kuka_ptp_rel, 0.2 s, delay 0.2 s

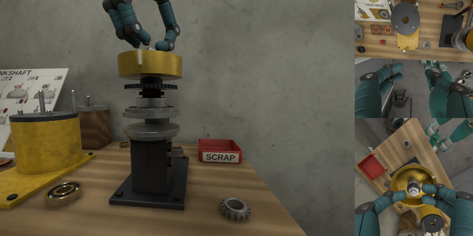R joints 150 43 -95 90 -55 86 115, 457 12 247, 1 0 -100, -74 67 -1, 26, tips 0 -22 130, 12 21 130, -12 21 130. L joints 152 86 -91 106 -56 104 -47, 422 252 312, 0 0 -100, -20 -98 0, 45, tips 0 32 145, 12 -31 146, -12 -31 146. Torso joints 386. Base. Head -5 8. Camera 188 -8 171, 99 -9 -14, -9 -100 0

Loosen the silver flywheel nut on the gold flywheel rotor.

R: PTP_REL {A1 -0.04, A2 -0.01, A3 0.01, A4 0.02, A5 -0.04, A6 -0.01, A7 -0.15}
R: GRIP(18.9)
R: SET_thumb({thumb_x 0.0, thumb_y 4.7, thumb_z -0.1})
R: SET_index({index_x 0.0, index_y -4.2, index_z 1.0})
R: SET_middle({middle_x 0.0, middle_y -4.2, middle_z 1.0})
L: GRIP(45.7)
